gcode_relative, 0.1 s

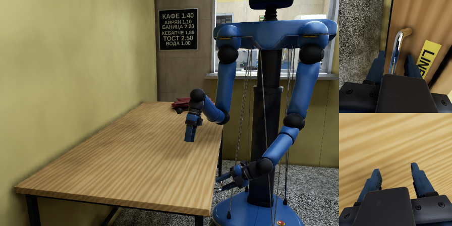R 481 -307 893, 33 -8 -94, 94 6 32, 60. L 505 -137 694, 16 -85 -50, 9 -49 87, 40. Base. Camera 1701 140 1359, -88 -40 -25, -41 91 -2

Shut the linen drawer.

T2 G91 G1 X-1.9 Y13.6 Z9.0
